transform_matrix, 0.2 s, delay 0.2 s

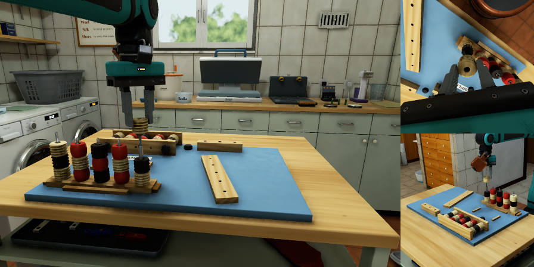R 492 -55 1063, 0 0 -100, -67 74 0, 36. Camera -37 -218 1180, 96 6 -26, 6 -100 0
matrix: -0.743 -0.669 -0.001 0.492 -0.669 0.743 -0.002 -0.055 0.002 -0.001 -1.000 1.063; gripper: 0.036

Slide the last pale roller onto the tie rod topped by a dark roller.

matrix: -0.743 -0.669 0.000 0.492 -0.669 0.743 -0.001 -0.054 0.001 -0.001 -1.000 1.044; gripper: 0.026
